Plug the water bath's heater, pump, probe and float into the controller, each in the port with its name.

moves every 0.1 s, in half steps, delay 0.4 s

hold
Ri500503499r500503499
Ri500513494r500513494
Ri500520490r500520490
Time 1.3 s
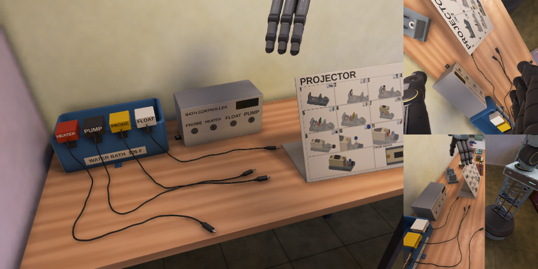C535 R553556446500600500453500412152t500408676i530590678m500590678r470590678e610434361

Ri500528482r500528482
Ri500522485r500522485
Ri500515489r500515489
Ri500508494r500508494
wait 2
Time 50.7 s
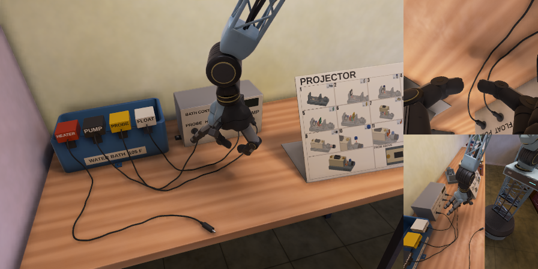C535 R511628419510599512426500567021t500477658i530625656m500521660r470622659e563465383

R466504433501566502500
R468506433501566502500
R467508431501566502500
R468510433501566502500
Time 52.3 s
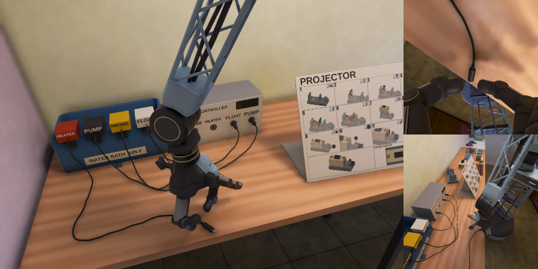C535 R488640372512599495560497580021t500477658i530625656m500521660r470622659e538474355

R504552507
R501542502500502500500
R502530499
R500520500
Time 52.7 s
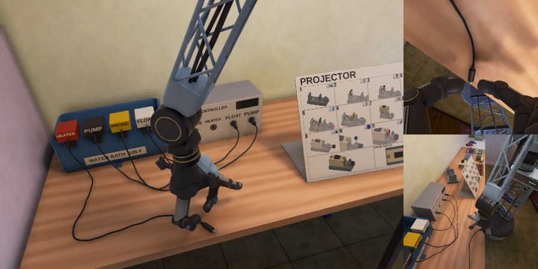C535 R489643373511599495561497579021t500477658i530625656m500521660r470622659e537477356

hold
hold
hold
Rt500501501m500498500r500502498
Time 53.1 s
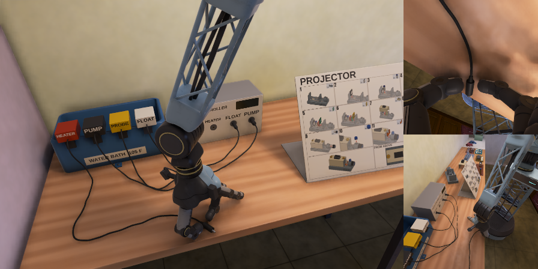C535 R489651373512599494563497578021t500477658i530625656m500521660r470622659e533482357

Rt500504501m500495500
R499500498
Rt500504500m500495500r500503497
R500502500t500504500m500495500
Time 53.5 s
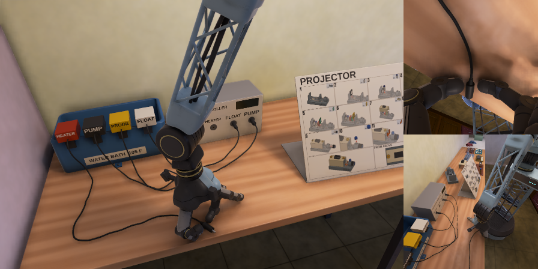C535 R489651373511599494563497578021t500477657i530625656m500521660r470622659e533482357

Rm500495500
Rt500499500i500499501m500499499
Rt500501498i500496503m500496497r500502498
Rt500503497i500493506m500492495r500498502
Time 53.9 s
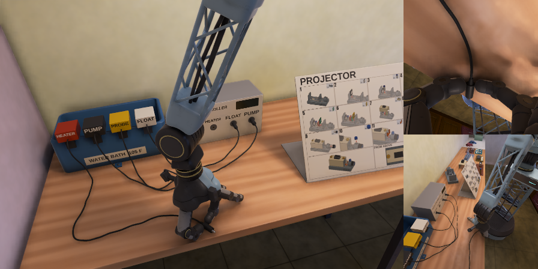C535 R488651373511599494563497578012t500481658i530625656m500516660r470621660e533482357

Ri500493506m500491495r500494505
Rt500505498i500492506m500491496r500492506
Ri500492506r500492506
Rt500507497i500492506m500490495
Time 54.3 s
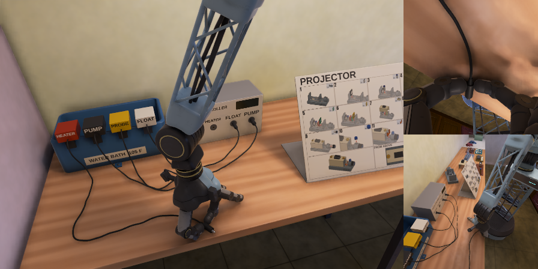C535 R489651373512599494563497578010t500481657i530623658m500514659r470620661e533482357

R500498500t500511494i500492506m500483490r500496503
R500492500t500514492m500478486r500496502
R501480502i500492505r500497502
R503466510t500515492i500492505m500477486
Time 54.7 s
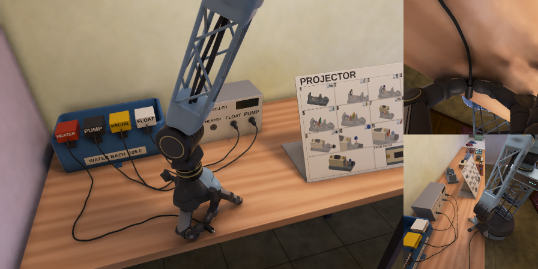C535 R489651373512599495563496578008t500482657i530618662m500513659r470612667e533482356

R507454527498490501500i500492505r500495503
R509448541498476501500i500492505r500496502
R510458549498460501500i500492505e534476535
R510470551500450500500i500492504r500497501e529484537
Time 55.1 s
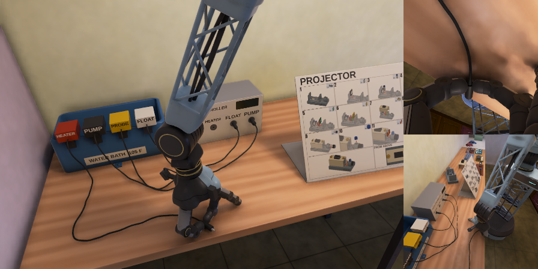C535 R489649374512599495563497578006t500483657i530610668m500512659r470608670e535479356

R511480553500442500500r500496502
R511484555500436500500i500496502r500495502
R514488556500434500500i500497501r500495502
R512490557500434500500
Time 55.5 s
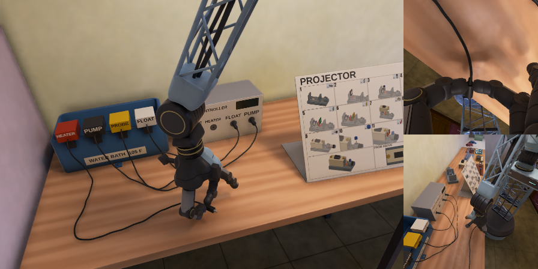C535 R491639382512599497545498589006t500483657i530601673m500512659r470604672e542474363

R512494557500434500500r500496502
R513496559500434500500
R514498556500434500500e529500545
R514498556503434501500e532500546
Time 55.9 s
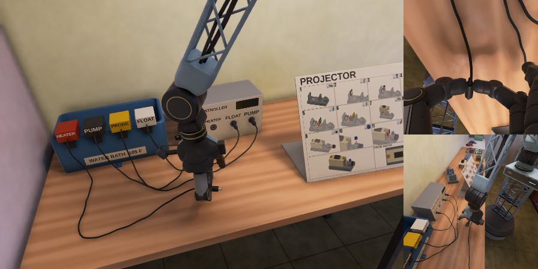C535 R493636394512599502500498600006t500483657i530596676m500512659r470598675e547472370

R512500557501434502500e532502548
R512500557500434500500e532504548
R513500559500434500500
R513500559501436502500
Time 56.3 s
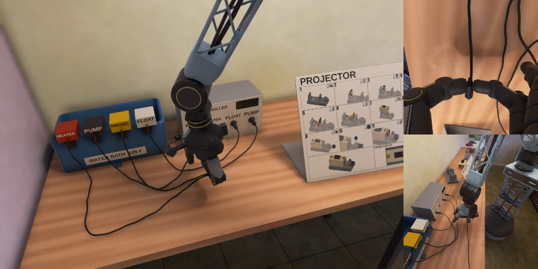C535 R496635406510599507452498588006t500483657i530595676m500512659r470595676e553472380

R512500557501436502500
R512502557500434500500
R510502558500434500500
R513502559501434502500
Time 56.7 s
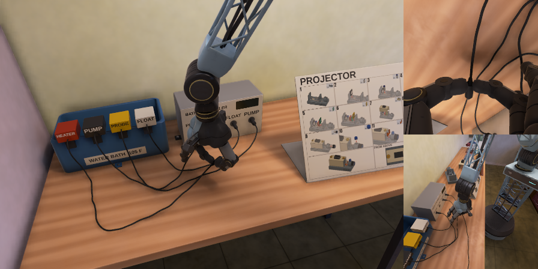C535 R498636419504599511417498555006t500483657i530595676m500512659r470594677e560473391

R512502557501438502500e556522564
R510502556501442502500
R507504561500454500500
R506506565500464500500
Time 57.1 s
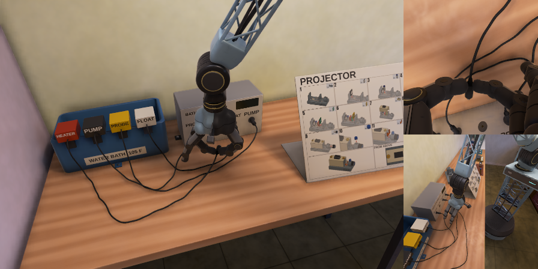C535 R500636431499599512401497510006t500483657i530595676m500512659r470594677e570476403

R501506563501480502500
R501508554
R500504532
hold
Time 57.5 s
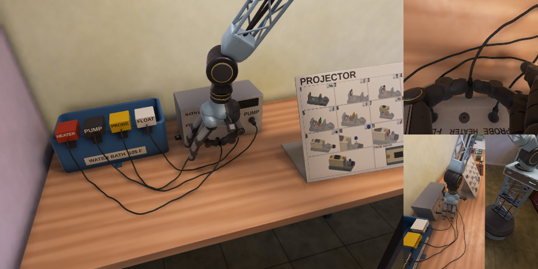C535 R502637443494599510404497472006t500483657i530595676m500512659r470594677e580482415

R500498500502500499500
hold
hold
R500500500
